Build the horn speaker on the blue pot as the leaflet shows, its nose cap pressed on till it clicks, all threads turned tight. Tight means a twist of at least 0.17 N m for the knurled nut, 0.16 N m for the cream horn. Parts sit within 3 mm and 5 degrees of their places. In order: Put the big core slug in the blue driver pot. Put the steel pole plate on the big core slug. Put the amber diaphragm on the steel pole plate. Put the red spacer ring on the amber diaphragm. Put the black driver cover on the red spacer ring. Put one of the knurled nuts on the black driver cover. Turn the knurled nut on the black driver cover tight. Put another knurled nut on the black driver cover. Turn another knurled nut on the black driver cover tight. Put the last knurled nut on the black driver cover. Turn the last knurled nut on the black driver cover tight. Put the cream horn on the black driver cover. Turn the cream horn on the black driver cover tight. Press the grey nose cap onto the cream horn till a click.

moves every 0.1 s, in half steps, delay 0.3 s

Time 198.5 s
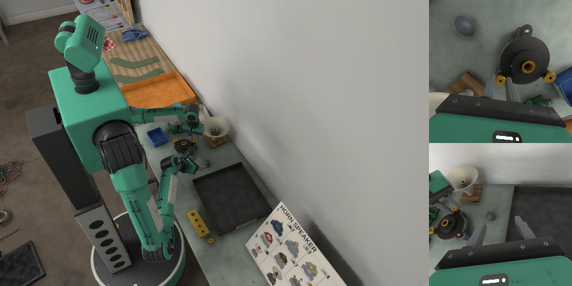C548 R488810498556564553569499427066e453781377 L476829552500600499404500527023e384784557

L498498498500586500500e506474563
L498498498500610500500
L498498498500614500500
L498498498500612500500
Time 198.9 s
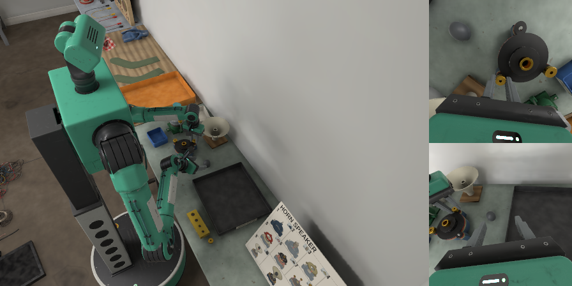C548 R488810498556564553569499428066e453781377 L476829552500600500416500554023e384782563

L496498497500612500500
L496498497500612500500
L496498497500612500500
L496498497500614500500
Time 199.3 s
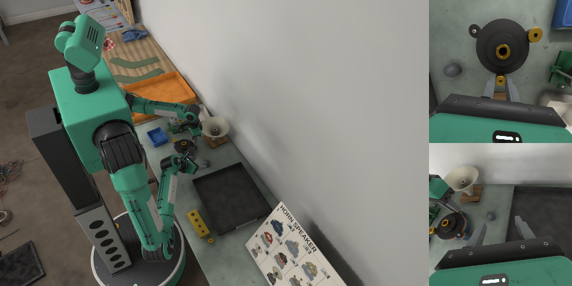C548 R488810498556564553569499427066e453781377 L476829552500600500482500598023e387774576

L496498497500614500500
L496498497500612500500
L496498499500614500500
L496498499500614500500
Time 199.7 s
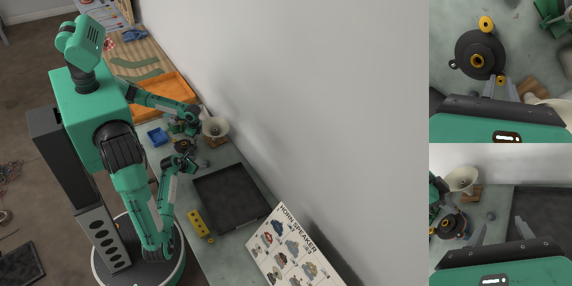C548 R488810498556564552569499427066e453781377 L476829552500600500558500581023e390767586

L496498499500612500500
L498498498500612500500
L498498498500614500500
L496498497500616500500
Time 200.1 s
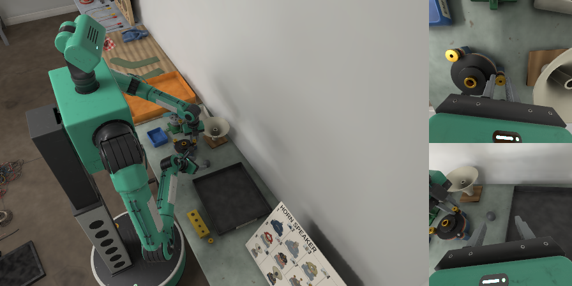C548 R488810498556564553569499427066e453781377 L476829552500600500599500513023e394759593

L496498497502608500500
L498498500502570500500
L498498500500528500500
hold
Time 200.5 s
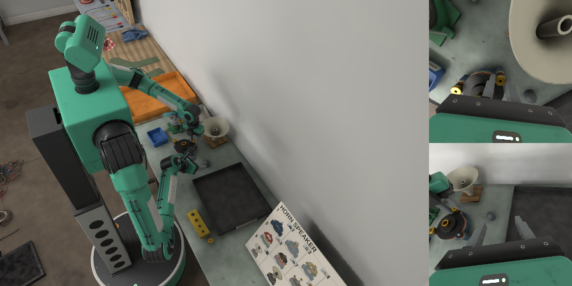C548 R488810498556564553569499427066e453781377 L476829552500600500579500439023e398752598

L500498500500502500500
hold
L500498500500506500500
L498498500500532500500
L498498500500560500500
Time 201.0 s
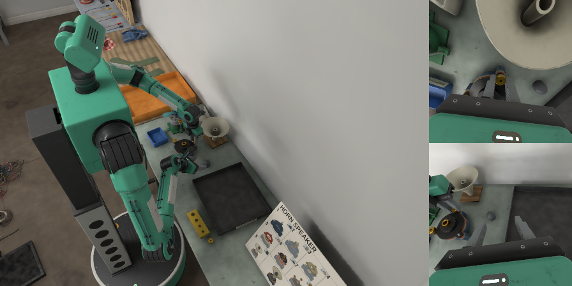C548 R488810498556564553569499428066e453781377 L476829552500600500571500430023e399751598

L498498500500578500500
L498498500500574500500
L498498498500548500500
L498498498500520500500
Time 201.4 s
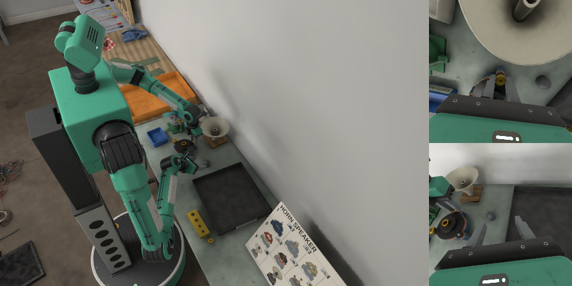C548 R488810498556564552569499427066e453781377 L476829552500600500543500410024e401748600

hold
hold
hold
hold
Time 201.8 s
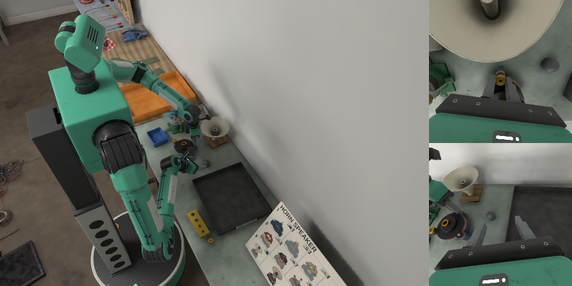C548 R488810498556564553569499428066e453781377 L476829552500600500524500403023e402747601

R503500474501504506500 L500498498500500500510
R507504448502510514495 L500498498500500500509
R512506427503516523500
R513508421502520529497
R513510421502522531500 L498498500
